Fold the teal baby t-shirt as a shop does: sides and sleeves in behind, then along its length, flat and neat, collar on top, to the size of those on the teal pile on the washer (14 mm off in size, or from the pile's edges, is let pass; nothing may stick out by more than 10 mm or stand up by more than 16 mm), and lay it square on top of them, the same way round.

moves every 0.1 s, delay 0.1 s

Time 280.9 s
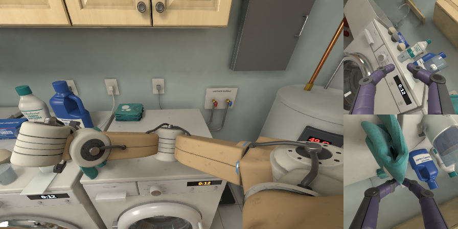C533 R430578341469554578409460492000t500491647i500508648e503574326 L367608274442508581543419539024t500521646i500480646e437618170 E455531

R518515502500500505500
R518515502500501505500
R518515501500501505500i500465477
R518515501499500505500e520503512
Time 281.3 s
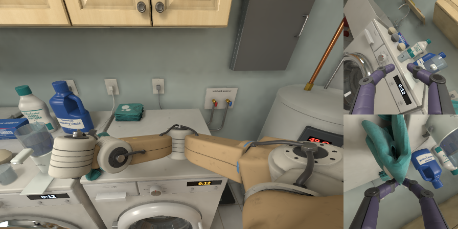C533 R436584342466552578411454492000t500491647i500508648e510576330 L367608274442508581543419539024t500521646i500480646e437618169 E455531

R519514501499500505500e520502512
R519513501500500505500
R519513501500500504500
R520513502500500504500
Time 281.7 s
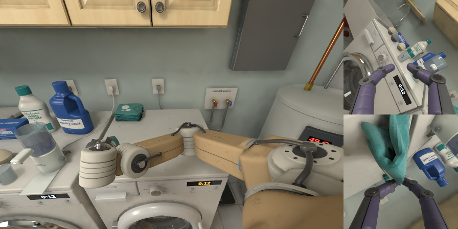C533 R444591342462549578416447492000t500491647i500508648e520577336 L367608274442508581543419539024t500521646i500480646e437618169 E455531

R520513502500500505500
R520512501500501505500
R519511501500501504500
R512506501499500503500
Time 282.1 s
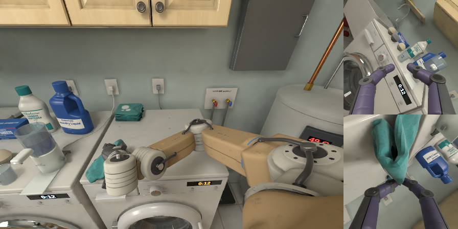C533 R451596343459546579419442492000t500491647i500508648e527576339 L367608274442508581543419539024t500521646i500480646e436618169 E455531

R505501500
hold
hold
hold
